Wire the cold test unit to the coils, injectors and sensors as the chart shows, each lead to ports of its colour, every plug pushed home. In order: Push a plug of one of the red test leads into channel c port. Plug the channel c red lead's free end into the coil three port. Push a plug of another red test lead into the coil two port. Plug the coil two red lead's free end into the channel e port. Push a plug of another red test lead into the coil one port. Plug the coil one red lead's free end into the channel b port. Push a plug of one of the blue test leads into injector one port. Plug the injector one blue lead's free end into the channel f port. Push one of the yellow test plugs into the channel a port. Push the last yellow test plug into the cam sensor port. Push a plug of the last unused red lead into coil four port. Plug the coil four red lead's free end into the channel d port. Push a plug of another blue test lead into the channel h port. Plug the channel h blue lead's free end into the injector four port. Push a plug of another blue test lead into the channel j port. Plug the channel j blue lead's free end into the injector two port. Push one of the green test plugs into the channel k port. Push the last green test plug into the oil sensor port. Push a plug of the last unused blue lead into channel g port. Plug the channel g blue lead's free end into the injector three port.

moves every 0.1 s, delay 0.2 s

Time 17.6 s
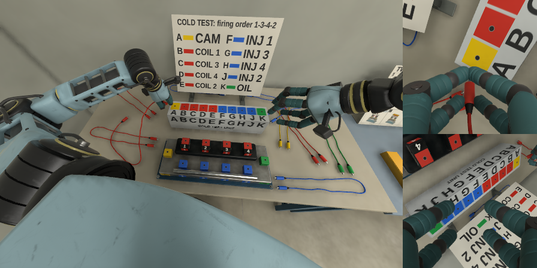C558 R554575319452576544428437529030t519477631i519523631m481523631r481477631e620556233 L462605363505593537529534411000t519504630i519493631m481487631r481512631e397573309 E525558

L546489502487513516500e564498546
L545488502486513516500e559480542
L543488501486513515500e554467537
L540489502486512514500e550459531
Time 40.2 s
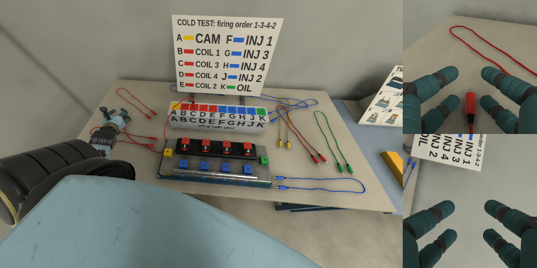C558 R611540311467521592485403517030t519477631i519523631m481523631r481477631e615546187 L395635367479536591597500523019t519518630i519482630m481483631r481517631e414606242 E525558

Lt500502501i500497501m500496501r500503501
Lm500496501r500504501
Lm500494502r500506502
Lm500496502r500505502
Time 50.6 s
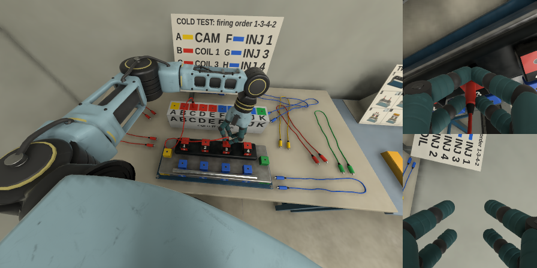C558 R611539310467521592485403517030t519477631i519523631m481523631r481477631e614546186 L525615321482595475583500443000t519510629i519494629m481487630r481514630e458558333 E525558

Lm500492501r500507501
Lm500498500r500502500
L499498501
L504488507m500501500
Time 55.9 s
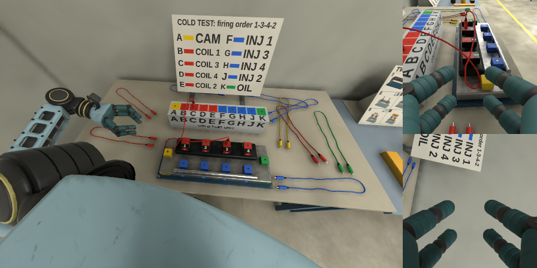C558 R611540311467521592485403517030t519477631i519523631m481523631r481477631e615546187 L438600327592536485484500401029t519523631i519477631m481477631r481524631e387584259 E525558

L500536499e491483502
L500550499e493487504
L499555500500499500500
L499555500
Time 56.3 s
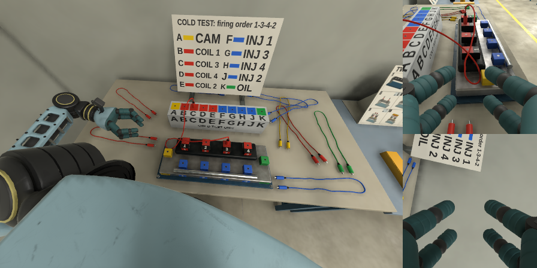C558 R611540311467521592485403517030t519477631i519523631m481523631r481477631e615546187 L438612327592535485484500401029t519523631i519477631m481477631r481524631e385581260 E525558

L499552499
L499537498
L499520499
hold
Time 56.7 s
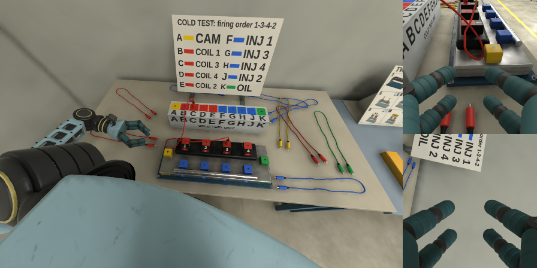C558 R611540311467521592485403517030t519477631i519523631m481523631r481477631e615546187 L438627327593535485484500401029t519523631i519477631m481477631r481524631e386583263 E525558

L500501499
hold
hold
hold
L498508499t500495500i500505500m500505500r500495500e503506501
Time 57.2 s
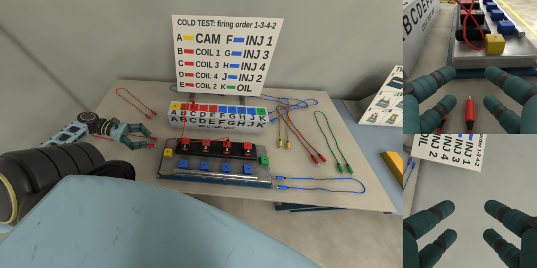C558 R611540311467521592485403517030t519477631i519523631m481523631r481477631e615546187 L438629327592536486485500401029t519523631i519477631m481477631r481524631e386583263 E525558

L496516499500500501500e510517499
L495522499e518528497
L497521499t500493498i500511497m500511497r500490497e521531497
L499517499t500499500i500501500m500501500r500499500e518525498
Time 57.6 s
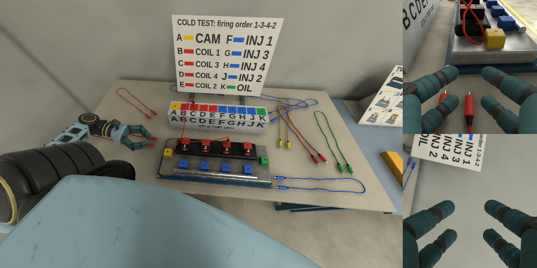C558 R611540311467521592485403517030t519477631i519523631m481523631r481477631e615546187 L437633327592536486485500401021t519519631i519481631m481481631r481519631e388588263 E525558

L500511499e512516499
L500506499t500503501i500496501
hold
hold
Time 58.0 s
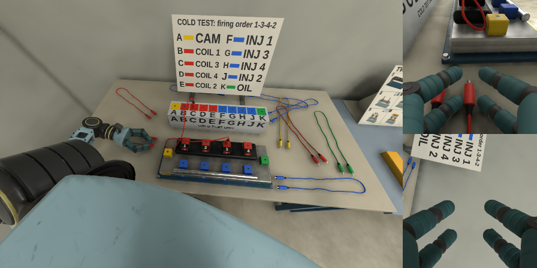C558 R611540311467521592485403517030t519477631i519523631m481523631r481477631e615546187 L436637327592536486485500401017t519517631i519483631m481483631r481517631e393594263 E525558

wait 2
L499500500m500499500
L499499500m500498500
Lr500501501
Lm500498501
Lm500500501
hold
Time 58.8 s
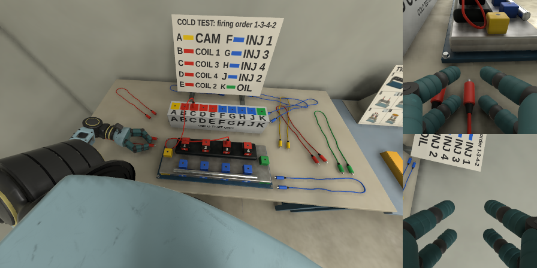C558 R611540311467521592485403517030t519477631i519523631m481523631r481477631e615546187 L436637327592537486485500401019t519518631i519482631m481481632r481519632e393594263 E525558

Lm500501500r500499500
hold
Lt500495500i500505500m500506499r500494499
hold
Lt500495500m500506500r500494500
Lt500495500i500505500m500505500r500495500
Lt500495500i500505500m500499500r500501500
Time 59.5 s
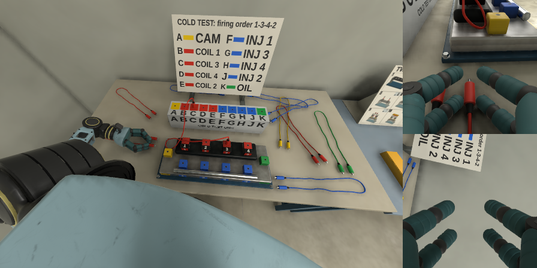C558 R611540311467521592485403517030t519477631i519523631m481523631r481477631e615546187 L436637327592537485485500401010t519513631i519487631m481486631r481514631e393594263 E525558

Lt500495500i500505500m500499499r500501499
Lt500495500i500505500
Lt500495500i500505500
Lt500499499i500502499m500503499r500497499
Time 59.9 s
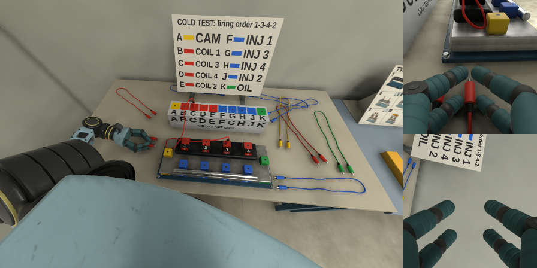C558 R611540311467521592485403517030t519477631i519523631m481523631r481477631e615546187 L436637327592537485484500401000t519508631i519492631m481485631r481515631e393594263 E525558

Lt500496497i500507496m500509497r500491497
L499497499t500498500i500503500m500504501r500496501
L499493499t500497499i500504498m500503499r500497499e496495499
L500487499t500493497i500511495m500509496r500491496e492489498
L500480499t500489494i500517491m500516492r500484492e487482498
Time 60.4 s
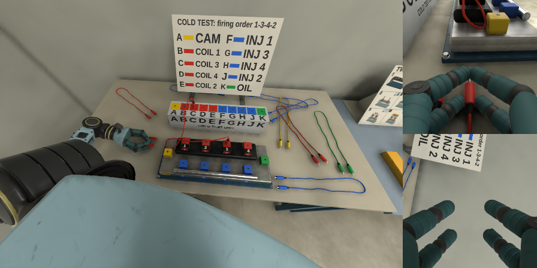C558 R611540311467521592485403517030t519477631i519523631m481523631r481477631e615546187 L436637327592537486485500401000t519506631i519493631m481486631r481513631e393594262 E525558

L500480499t500489494i500517491m500516492r500484492e488482498
L500486499i500517491
Lt500490495
hold
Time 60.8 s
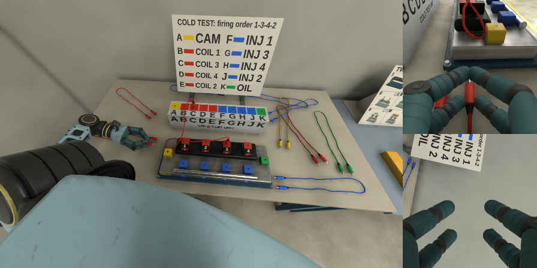C558 R611540311467521592485403517030t519477631i519523631m481523631r481477631e615546187 L436631327592537486485500401000t519505630i519494631m481488630r481512630e389589262 E525558

hold
hold
L504492500500500503500e494491499
L509485500500500506500e488481499
L518479499499500511500
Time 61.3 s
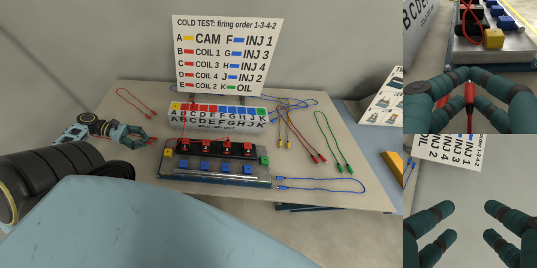C558 R611540311467521592485403517030t519477631i519523631m481523631r481477631e615546187 L436630327592537486485500401000t519505630i519494631m481488630r481512630e389588262 E525558

L526476499498499516500
L533475499498499520500
L538476500498499522500
L541477500498498523500
